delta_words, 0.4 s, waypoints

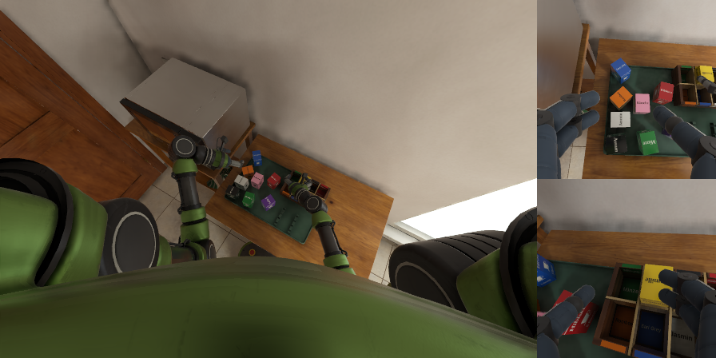R 147 864 384, 12 66 74, 96 10 -25, 69, tips 0 -44 146, 12 43 146, -12 43 147. L -146 692 405, 32 81 50, 85 -1 -53, 58, tips 0 38 146, 12 -37 146, -12 -37 146. Base. Head 5 66. Camera 1017, 0 91 41, 100 0 0

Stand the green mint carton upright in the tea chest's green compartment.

R left 99 up 3 near 30 ccw 35 tipright 2 open 1t500500500i500501500m500500500 L away 1 open 1t500500500i500500500m500500500 B500500500
